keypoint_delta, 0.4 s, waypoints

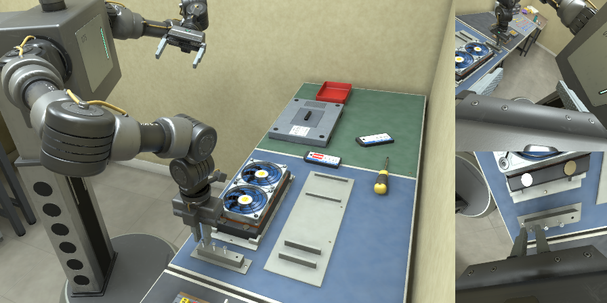R -108 665 659, 0 100 -1, 90 0 -43, 17. L -184 381 1142, -30 38 -88, -95 -24 22, 110. Base. Camera 717, -4 54 84, 100 7 0

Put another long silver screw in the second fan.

R500497500516499493485500507 L500500500
